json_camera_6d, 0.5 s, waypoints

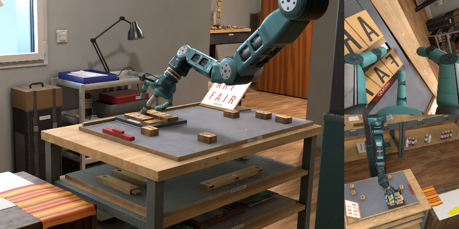R -84 -35 2101, -49 58 65, 40 -52 76, 65, tips 0 -43 153, 37 21 152, -31 18 150. Base. Camera 1347, 3 -98 -22
{"arm": {"position": [-0.084, -0.035, 2.101], "rotation": [-0.773, -0.634, -0.021, 0.403, -0.516, 0.756], "gripper": 0.065, "thumb": [0.000, -0.043, 0.153], "index": [0.037, 0.021, 0.152], "middle": [-0.031, 0.018, 0.150]}, "base": [0.000, 0.000, 0.000]}

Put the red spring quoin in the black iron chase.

{"arm": {"position": [-0.083, -0.076, 2.092], "rotation": [-0.771, -0.636, -0.021, 0.404, -0.515, 0.756], "gripper": 0.066, "thumb": [0.000, -0.041, 0.153], "index": [0.037, 0.021, 0.152], "middle": [-0.035, 0.020, 0.152]}, "base": [0.000, 0.000, 0.000]}
